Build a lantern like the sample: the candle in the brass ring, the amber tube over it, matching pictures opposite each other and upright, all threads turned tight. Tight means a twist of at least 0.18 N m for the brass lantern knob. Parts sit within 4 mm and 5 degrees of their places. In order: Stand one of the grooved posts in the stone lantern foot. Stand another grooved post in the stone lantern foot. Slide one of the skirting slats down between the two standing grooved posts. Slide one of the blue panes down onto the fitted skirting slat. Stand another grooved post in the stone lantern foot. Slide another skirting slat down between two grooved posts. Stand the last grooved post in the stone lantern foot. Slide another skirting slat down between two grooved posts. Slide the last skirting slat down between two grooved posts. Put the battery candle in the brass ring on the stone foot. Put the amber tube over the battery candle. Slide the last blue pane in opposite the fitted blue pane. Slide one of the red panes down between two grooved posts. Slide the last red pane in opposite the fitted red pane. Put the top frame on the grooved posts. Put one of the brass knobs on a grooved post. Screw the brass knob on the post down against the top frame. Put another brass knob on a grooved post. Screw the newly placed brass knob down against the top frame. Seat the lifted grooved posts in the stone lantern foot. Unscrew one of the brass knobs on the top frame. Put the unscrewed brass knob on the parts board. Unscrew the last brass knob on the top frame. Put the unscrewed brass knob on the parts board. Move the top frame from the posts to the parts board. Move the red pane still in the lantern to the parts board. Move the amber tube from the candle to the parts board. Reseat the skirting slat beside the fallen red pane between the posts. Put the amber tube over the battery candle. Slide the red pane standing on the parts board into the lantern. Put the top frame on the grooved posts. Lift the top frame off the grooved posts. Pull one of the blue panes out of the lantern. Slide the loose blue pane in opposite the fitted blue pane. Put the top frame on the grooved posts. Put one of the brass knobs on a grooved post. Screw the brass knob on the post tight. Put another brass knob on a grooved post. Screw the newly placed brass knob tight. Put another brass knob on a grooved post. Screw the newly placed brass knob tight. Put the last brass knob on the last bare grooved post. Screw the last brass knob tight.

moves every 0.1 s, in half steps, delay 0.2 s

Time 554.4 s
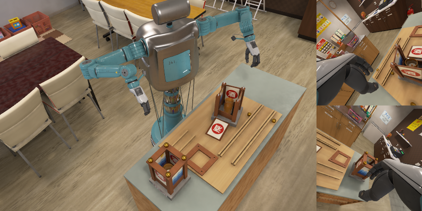C547 R461739468500600500545500411049t515515625i521579625m504579625e383704521 L622738549500600500455500589034t515478624i524428625m506429625e627705639

B500499567
B500500566
B500500560
B500500549
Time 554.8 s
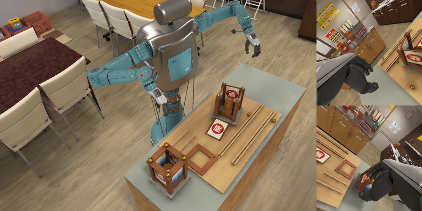C547 R486739463500600500561500421049t515515625i521579625m504579625e398704501 L629738574500600500439500579034t515478624i524428625m506429625e617705662

B500499536
B500499519
hold
hold
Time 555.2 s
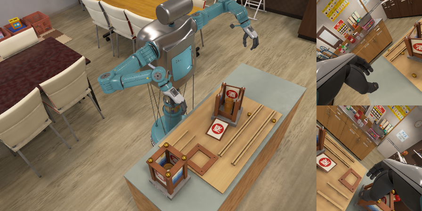C547 R504739463499600500572500430049t515515625i521579625m504579625e415704487 L630738592499600500429500570034t515478624i524428625m506429625e605705680

hold
hold
hold
Lt500501501i500499501
Lt500508502i500490502m500495501
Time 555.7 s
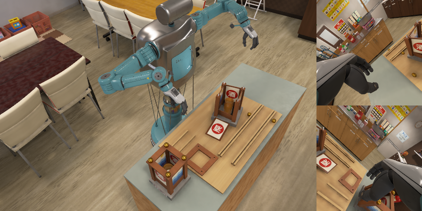C547 R504739463500600500572500430049t515515625i521579625m504579625e415704487 L630738592499600500428500570034t515478624i524428625m506429625e604705681

Lt500518502i499480502m500484502
Lt500527500i498471499m499472501
Lt500523498i497479497m498476500
Lt500518497i498486497m498483499
Lm499490498
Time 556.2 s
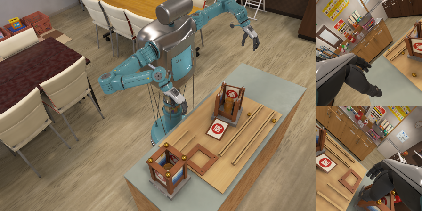C547 R504739463500600500572500430049t515515625i521579625m504579625e415705487 L630738592499600500428500570078t515499626i523403627m506408628e604705681

hold
hold
hold
Lt500501500
